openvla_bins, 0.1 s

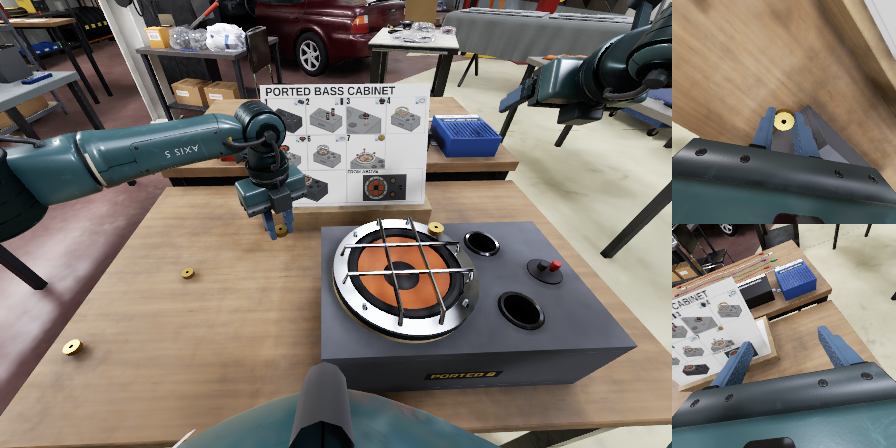R 328 -190 443, 9 -14 99, 99 10 -8, 90. L -110 11 542, 1 73 68, 84 -37 39, 24. Base. Head -2 43. Camera 537, 0 -74 -68

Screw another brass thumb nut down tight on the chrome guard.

128 128 128 128 128 128 209 144 125 119 128 124 124 38 128 128 128 128 128
